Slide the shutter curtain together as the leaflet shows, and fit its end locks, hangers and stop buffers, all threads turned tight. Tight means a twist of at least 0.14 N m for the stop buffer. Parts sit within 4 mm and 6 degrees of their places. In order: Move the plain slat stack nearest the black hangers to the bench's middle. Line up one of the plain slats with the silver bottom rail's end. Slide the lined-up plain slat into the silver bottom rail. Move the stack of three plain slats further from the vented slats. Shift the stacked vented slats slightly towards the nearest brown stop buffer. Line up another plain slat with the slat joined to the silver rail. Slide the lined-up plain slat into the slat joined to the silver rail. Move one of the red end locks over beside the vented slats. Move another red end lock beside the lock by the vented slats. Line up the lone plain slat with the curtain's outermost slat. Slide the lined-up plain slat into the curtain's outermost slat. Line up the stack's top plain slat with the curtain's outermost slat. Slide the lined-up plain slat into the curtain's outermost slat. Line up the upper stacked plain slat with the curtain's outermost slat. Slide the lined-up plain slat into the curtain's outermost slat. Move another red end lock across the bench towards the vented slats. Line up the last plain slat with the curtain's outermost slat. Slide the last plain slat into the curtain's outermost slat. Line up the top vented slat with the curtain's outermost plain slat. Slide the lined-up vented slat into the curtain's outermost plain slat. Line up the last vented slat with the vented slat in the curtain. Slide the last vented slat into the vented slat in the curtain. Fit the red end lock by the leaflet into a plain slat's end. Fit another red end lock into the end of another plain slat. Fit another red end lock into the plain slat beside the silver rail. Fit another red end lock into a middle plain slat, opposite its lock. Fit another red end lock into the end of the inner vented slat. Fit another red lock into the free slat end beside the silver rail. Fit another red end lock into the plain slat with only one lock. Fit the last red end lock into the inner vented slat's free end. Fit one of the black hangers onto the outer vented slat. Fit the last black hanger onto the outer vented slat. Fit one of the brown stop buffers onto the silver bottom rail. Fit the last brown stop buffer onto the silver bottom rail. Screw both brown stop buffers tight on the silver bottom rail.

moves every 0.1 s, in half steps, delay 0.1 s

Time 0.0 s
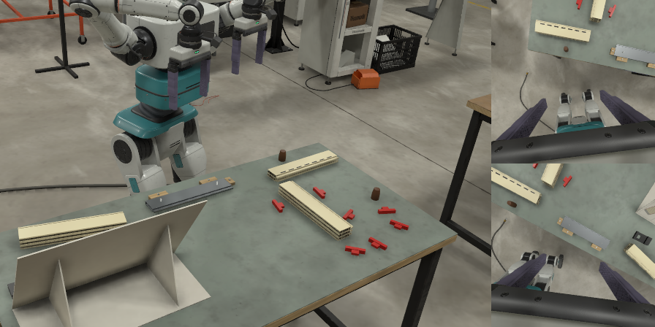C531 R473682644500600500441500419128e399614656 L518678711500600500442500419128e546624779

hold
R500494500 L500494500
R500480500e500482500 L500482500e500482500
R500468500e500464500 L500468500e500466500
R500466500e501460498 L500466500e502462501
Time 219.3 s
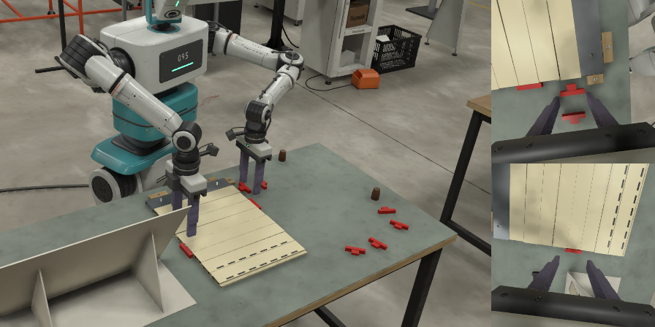C531 R479731553500600500556500417065e417624568 L525752640500600500443500582064e553672709

L502502501501500498460
L502502501501500498460
L502502501500500500460
hold
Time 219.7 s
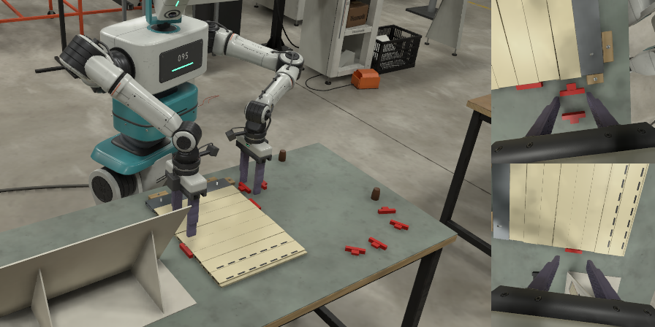C531 R479731553500600500556500417065e417624568 L525752640500600500443500582064e553672708

hold
L499502502500500500466
hold
L498502499
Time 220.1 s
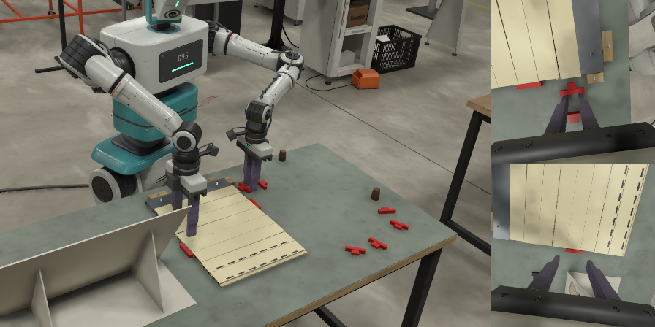C531 R479731553500600500556500417065e417624568 L526752640500600500443500582024e553672709

hold
L496502498
L494500495500502500500
L490500493
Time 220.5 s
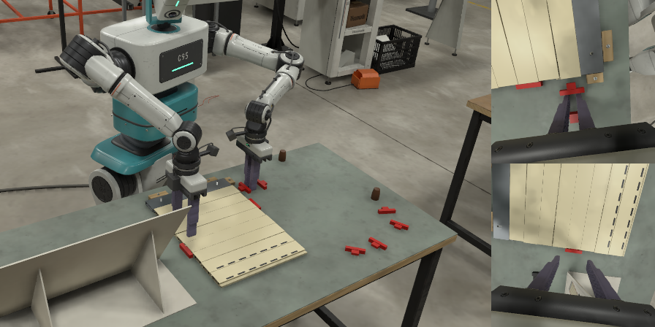C531 R479731553500600500556500417065e417624568 L525752640500600500444500583016e553672708

L490500493
L490500493
L490500493
L490500493
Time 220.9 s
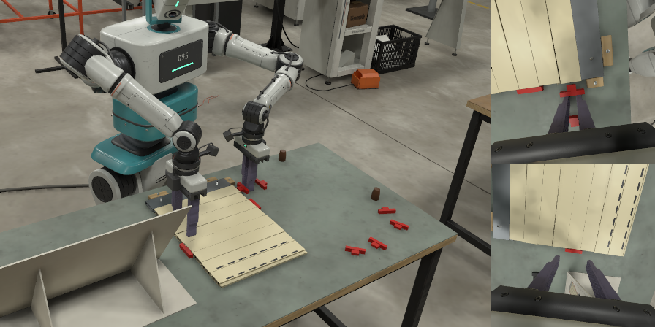C531 R479731553500600500556500417065e417624568 L523752638500600500444500583016e552673706

L488500492
L485500489
L480500486
L484500491
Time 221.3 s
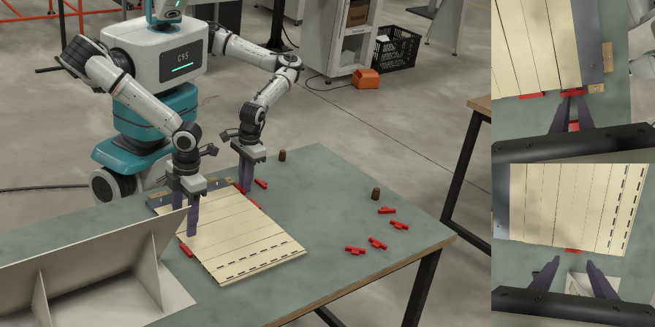C531 R479731553500600500556500417065e417624568 L520752636500600500444500583016e551673703

hold
hold
R466490507
R430480514
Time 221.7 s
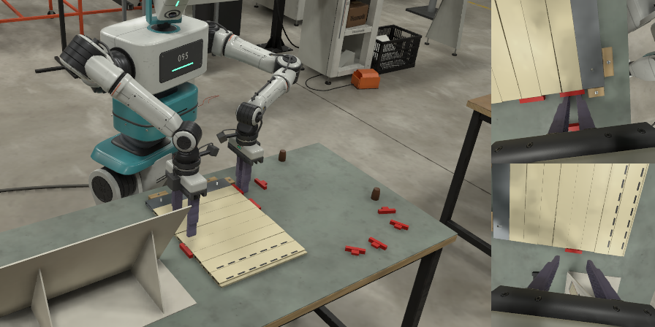C531 R476730553500600500556500417065e414623568 L519752635500600500444500583016e551673703

R402472521
R390468524
R389470526
R396472525e390502540
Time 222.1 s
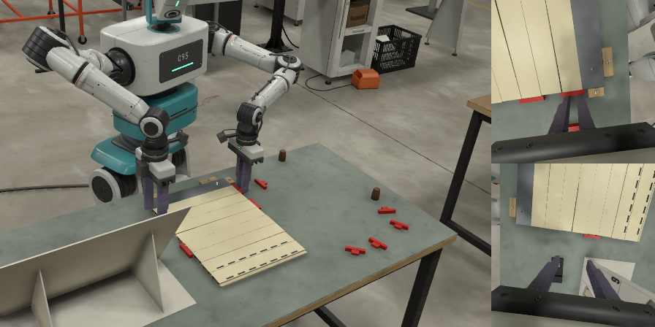C531 R454723558501600500556499417065e388622573 L519752635500600500444500583016e551673703

R401474523e408490552
R401472523e419476566
R404474522
R419478518
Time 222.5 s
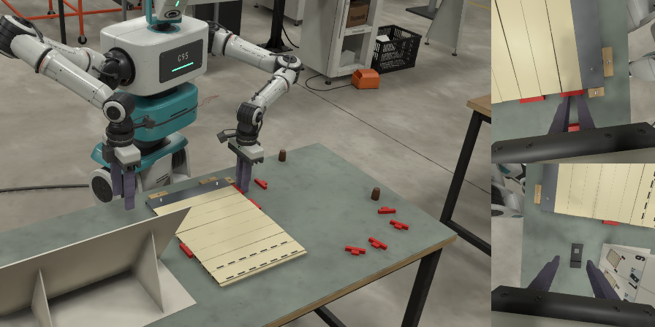C531 R434718563501600499556499417065e369618587 L519752635500600500444500583016e551673703

R441484513
R470492504 L501500498
hold
R498500499
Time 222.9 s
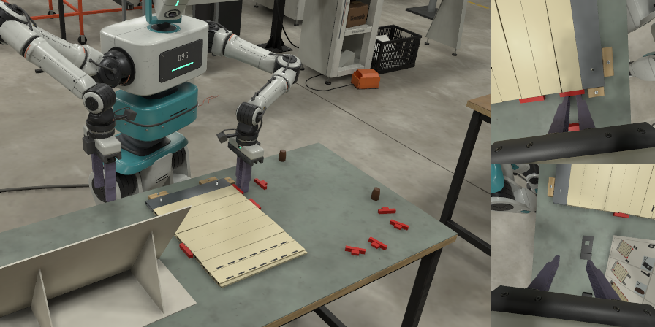C531 R426716565500600500556500417065e364616594 L519752635500600500444500583016e551673702

hold
Re495510498
Re480532491
Re470552484
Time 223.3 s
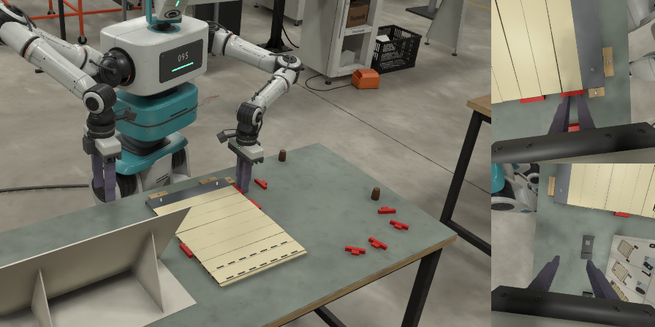C531 R426716565500600500556500417065e362619593 L519752635500600500444500583016e551673702

Re471558482
Re474558484
Re479558484
Re482556485
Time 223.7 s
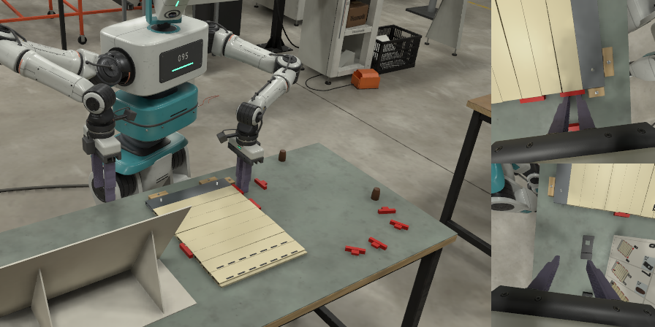C531 R426716565500600500556500417065e356631589 L519752635500600500444500583016e551673702

Re487554485
Re488550488
Re493538490
hold
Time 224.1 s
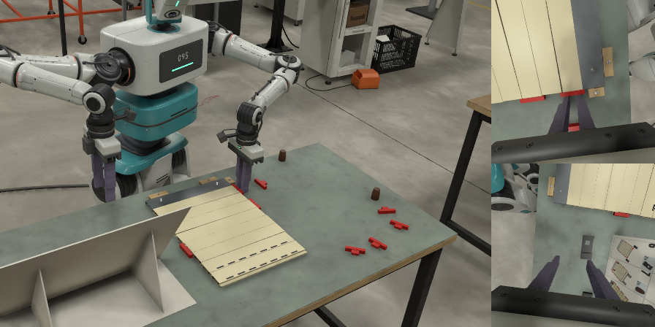C531 R426716565500600500556500417065e354642587 L519752635500600500444500583016e551673702

hold
hold
R536504488500480500517 L504488502
R576508473500458500500 L506472505500498500500
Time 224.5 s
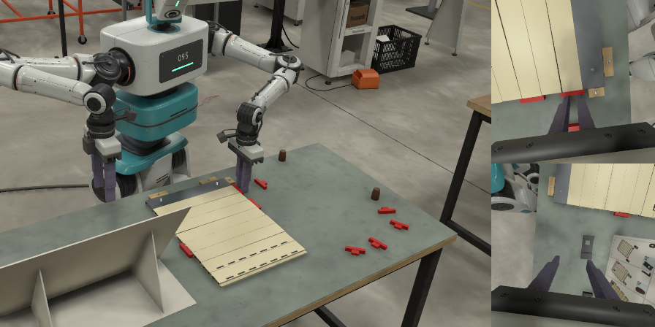C531 R429716564500600500561500421065e356644584 L519751636500600500444500583016e551673703

R604514464502444501500 L509446509500496500500
R619516462500436500500 L511424518499490502500
R623516462498432499500e634618429 L530428554498470504500e527460565
R626514461498430499500e641592450 L550444589496448505500e533468610
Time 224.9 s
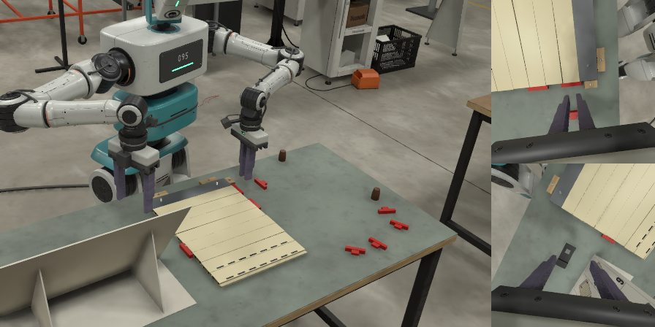C531 R453719556500600501590501457082e381669565 L523737641500600499435501576016e555666711

R628514462498430499500e637552466 L561458607495438506500e526480640
R626516461498430499500e627512477 L563468612495434506500
R626514456496430498500e622500488 L564470615494432504500
R625512458496430498500 L564470615494432504500
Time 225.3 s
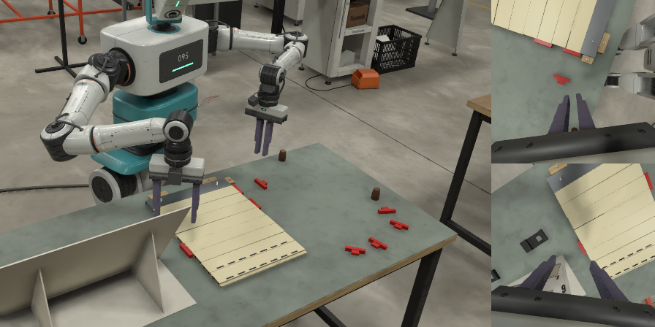C531 R481722547499600502600501508082e410675559 L536729665498600492407501537016e558662743

R627514472497426497500 L566470616494432504500
R624516493497422497500 L567472614495434502500
R604518537497422497500 L567472614495434502500
R580516580497426497500 L565472609494436499500
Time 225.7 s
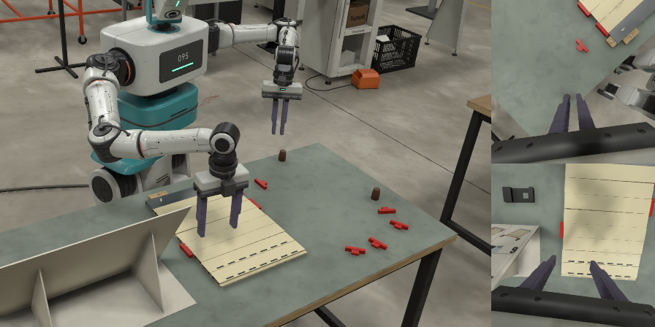C531 R506726548498600502579500561082e435675563 L551723690502599486401500487016e547661774

R556512609495434496500 L552476592495448498500
R536512622497440497500 L539482568498462499500
R531514624501444498500e529504513 L521490536500478500500
R530514626502446501500e536496517
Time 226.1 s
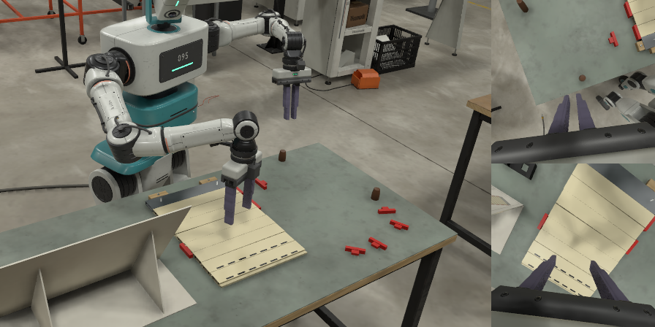C531 R516729574500600499542501591082e443677566 L559718705507598484409500458016e537660788

R531512629502446501500e548498524 L502500501
R529512628500446500500
R530512626500446500500
R530512626502446501500
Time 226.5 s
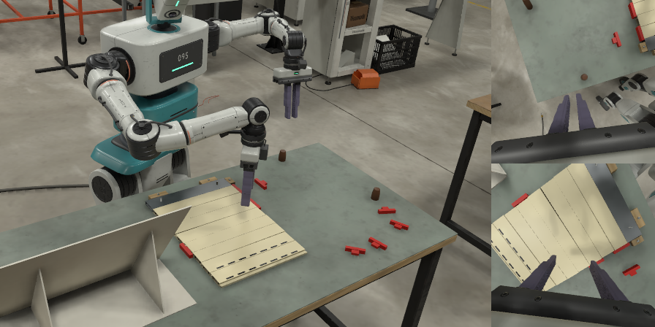C531 R522731598500600499507501600082e451677571 L560718705507599484409500458016e537660788

R530512626503446499500
R532512627503446499500
R530512626502446501500
R527516618500450500500
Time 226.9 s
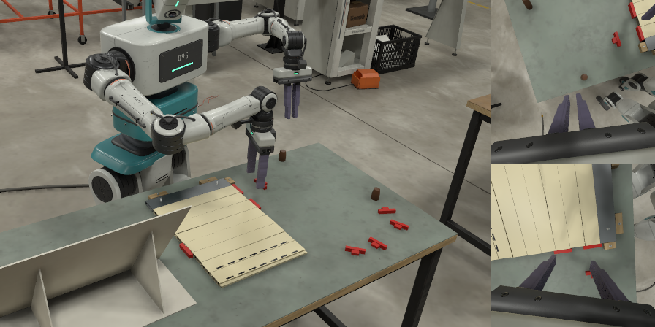C531 R529734629499600499461500592082e469678587 L560718705507599485409500458016e537660788

R521526589501462498500
R513534554501476498500
R506526525
R503510508503498499500
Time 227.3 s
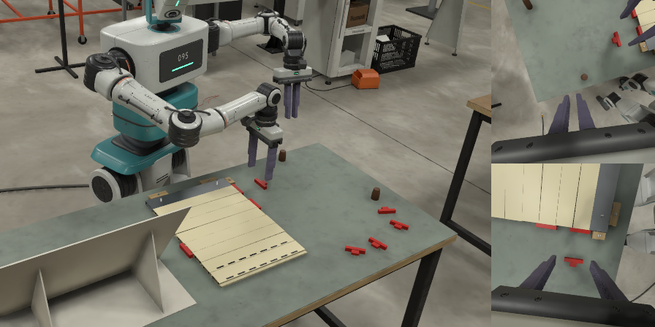C531 R532740643500600499443501582082e475680596 L560718705507599485409500458016e537660788

hold
hold
R499524497
R499548497
